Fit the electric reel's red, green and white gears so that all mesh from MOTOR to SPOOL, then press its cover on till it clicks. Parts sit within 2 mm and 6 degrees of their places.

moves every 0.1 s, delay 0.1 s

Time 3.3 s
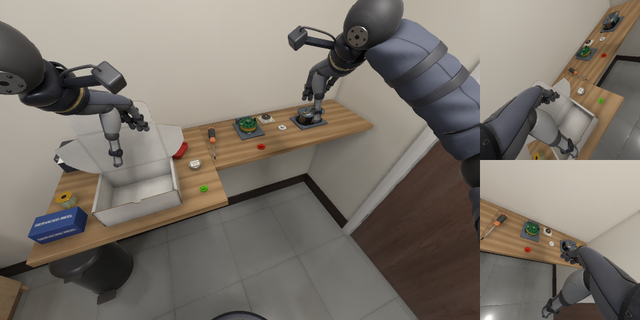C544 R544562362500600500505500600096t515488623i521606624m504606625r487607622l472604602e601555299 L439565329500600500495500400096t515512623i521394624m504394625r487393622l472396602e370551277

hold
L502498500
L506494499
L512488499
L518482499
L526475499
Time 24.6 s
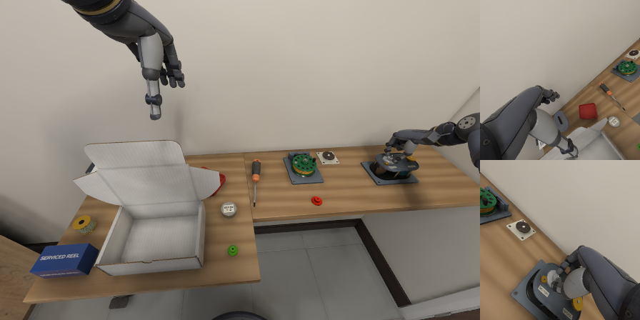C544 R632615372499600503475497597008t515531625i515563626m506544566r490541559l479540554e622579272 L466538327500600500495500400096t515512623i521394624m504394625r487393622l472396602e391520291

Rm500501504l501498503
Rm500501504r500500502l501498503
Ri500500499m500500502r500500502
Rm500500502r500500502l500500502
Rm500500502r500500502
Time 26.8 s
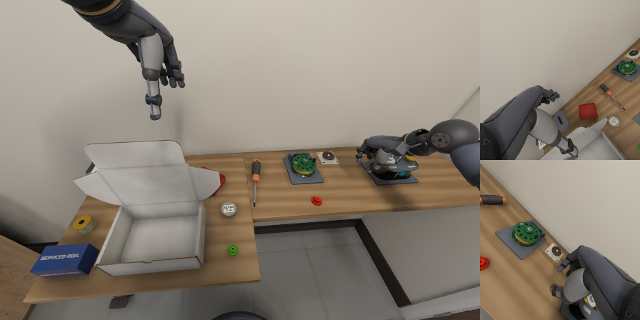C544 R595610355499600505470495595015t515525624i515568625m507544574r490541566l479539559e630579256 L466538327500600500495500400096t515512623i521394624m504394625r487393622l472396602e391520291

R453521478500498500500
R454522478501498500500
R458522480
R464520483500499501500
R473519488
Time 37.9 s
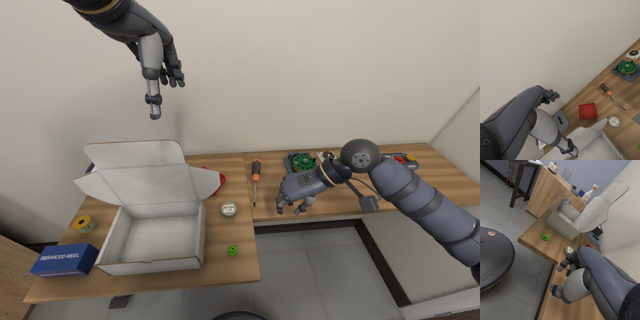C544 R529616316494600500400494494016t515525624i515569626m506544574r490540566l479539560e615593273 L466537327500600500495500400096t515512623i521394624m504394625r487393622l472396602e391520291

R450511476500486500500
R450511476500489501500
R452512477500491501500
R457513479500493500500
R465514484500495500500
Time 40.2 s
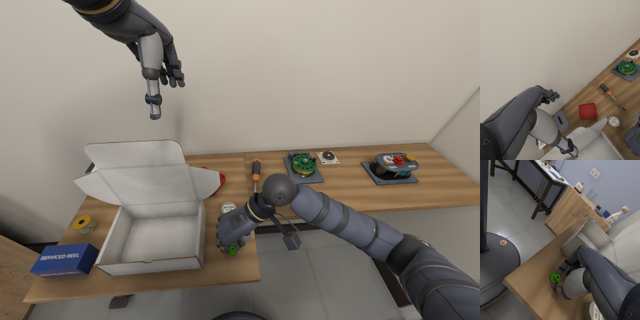C544 R493632299494600498406494467004t515532625i516560627m506544574r490540566l479539560e588608285 L466537327500600500495500400096t515512623i521394624m504394625r487393622l472396602e391520291

Rt501508497i501491496m500500497r500500497l500500497
Rt501510497l501500497
Rt501510497i501491497m500500497r500500497
Rt500508498m500500497r500500497l501501497
Rm500500497
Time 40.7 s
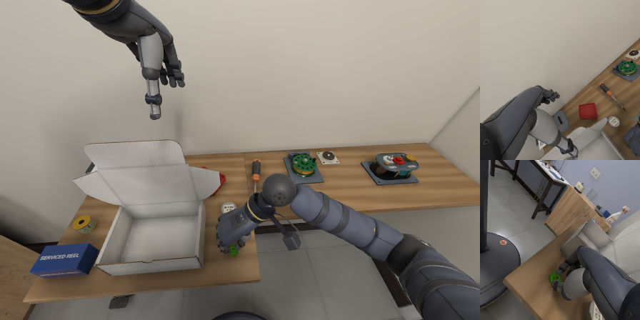C544 R493632299494600498406494467002t515534624i516558625m506544571r490540563l479539557e588608285 L466537327500600500495500400096t515512623i521394624m504394625r487393622l472396602e391520291

Rm500500497r500500497l500500498
R500500500m500500497r500501497l500500498
R502496501
R506493503m500500497r500501498l500501498
R515491507500502500500
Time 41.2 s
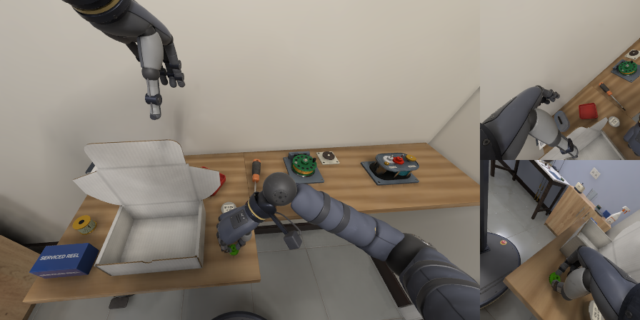C544 R493631299494600498406494467002t515533624i516558626m506544567r490540559l479540553e588608285 L466537327500600500495500400096t515512623i521394624m504394625r487393622l472396602e391520291

R524490512500504500500m500500497r500501498
R534489517500506500500
R542488520500507500500m500501498r499501499l500501499
R548488523500509500500
R551488525500511500500
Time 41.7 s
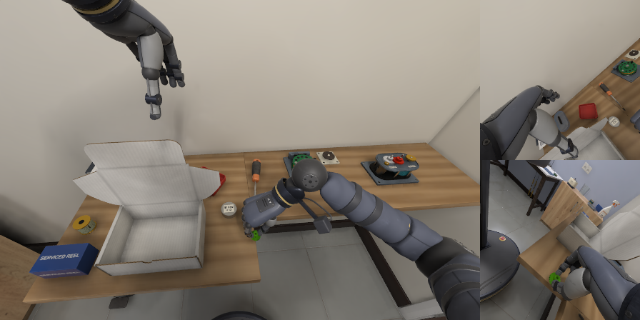C544 R511625307494600498403494476003t515533624i516558626m507545563r490542556l478541551e600603282 L466537327500600500495500400096t515512623i521394624m504394625r487393622l472396602e391520291

R552488526500513500500r500502499
R552488526500515500500
R552489525500517499500e528479478
R552490525500519499500e526479477
R552490526500521500500e522481477
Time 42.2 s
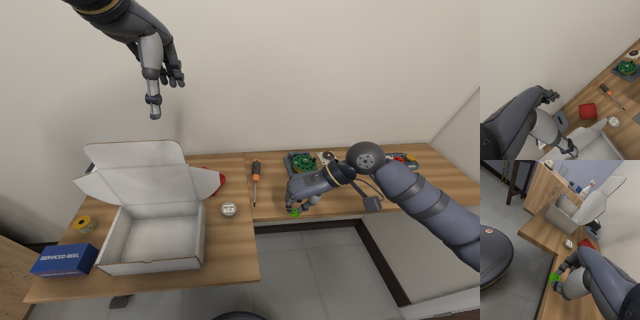C544 R539618322494600500400494505003t515533624i516558626m507545563r490543556l478541551e617593270 L466538327500600500495500400096t515512623i521394624m504394625r487393622l472396602e391520291

R552490526500522500500e519482478
R553490526500524500500
R553490525500525499500
R552491525500526499500
R552491526500526499500
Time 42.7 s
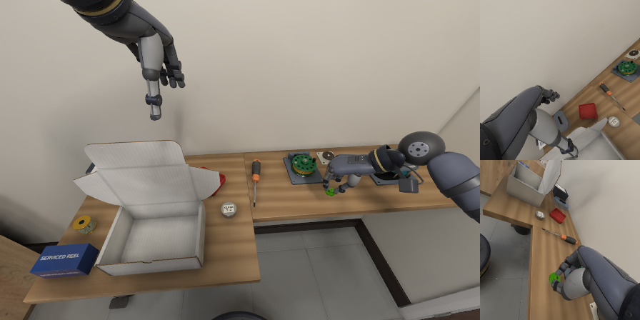C544 R568613336494600503412494548003t515533624i516558626m507545563r490543556l478541551e627583258 L466538327500600500495500400096t515512623i521394624m504394625r487393622l472396602e391520291

R552491526500525500500
R552491526500523500500
R553491526501521499500
R553492526501520499500
R552493526500518499500
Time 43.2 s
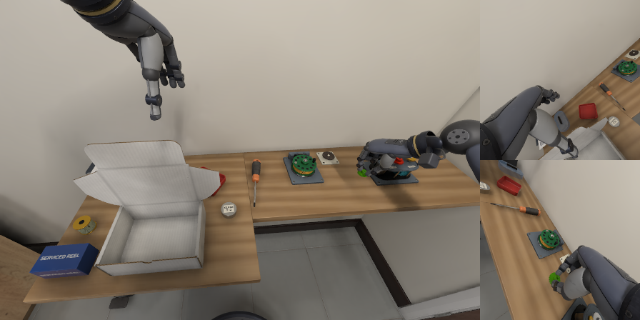C544 R598608351496600505441494581003t515533624i516558626m507545563r490543556l478541551e630578254 L466538327500600500495500400096t515512623i521394624m504394625r487393622l472396602e391520291

R552493526500516499500
R552494526500514499500
R552495526500512500500
R549497525501510499500
R545498523501508499500
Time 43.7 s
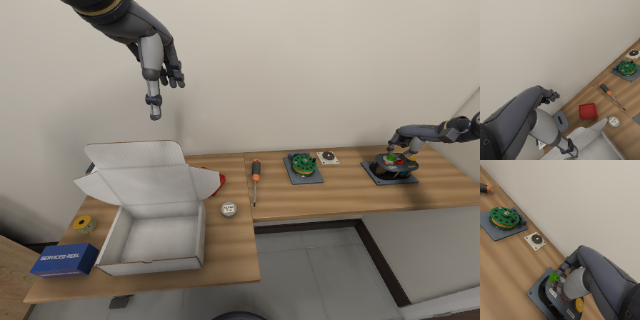C544 R627605365497600505466494594003t515533624i516558626m507545563r490543556l478541551e627577264 L466538327500600500495500400096t515512623i521394624m504394625r487393622l472396602e391520291

R537501519500506499500
R527504515500504499500
R516507510500502499500
R507509505
R502507501
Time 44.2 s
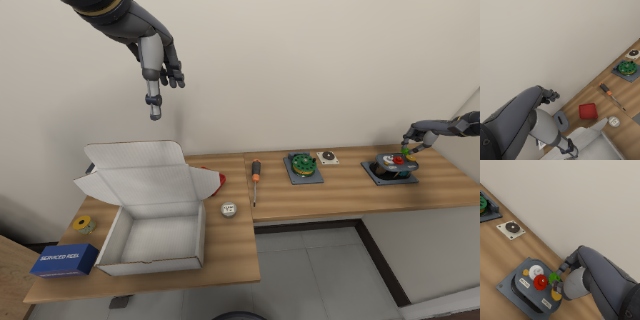C544 R642607373497600505474494597003t515533624i516558626m507545563r490543556l478541551e621573277 L466538327500600500495500400096t515512623i521394624m504394625r487393622l472396602e391520291

R500504500501500499500
hold
hold
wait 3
R500501500
R499502500
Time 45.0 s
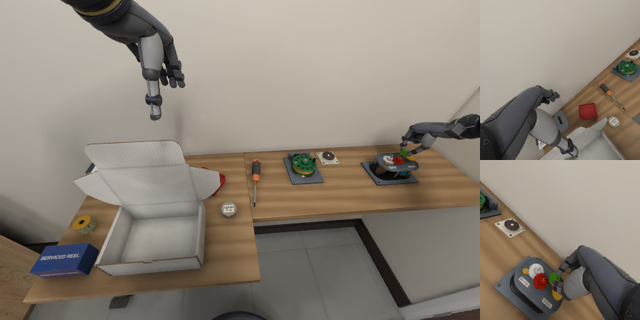C544 R643609373498600506474494596003t515533624i516558626m507545563r490543556l478541551e621574277 L466538327500600500495500400096t515512623i521394624m504394625r487393622l472396602e391520291

R499503500
R500504500
R500503500
R500502500
R500501500
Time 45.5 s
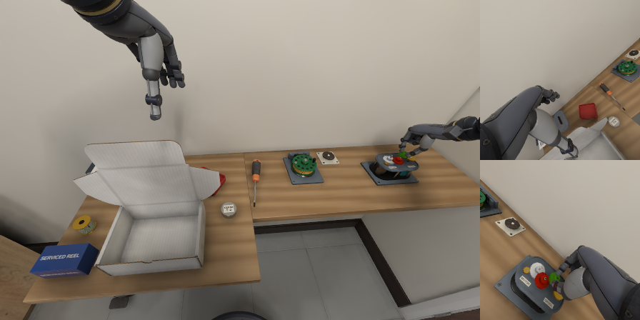C544 R642610373498600506474494596003t515533624i516558626m507545563r490543556l478541551e620575277 L466538327500600500495500400096t515512623i521394624m504394625r487393622l472396602e391520291

hold
hold
R500503500
R500506500
R500506500
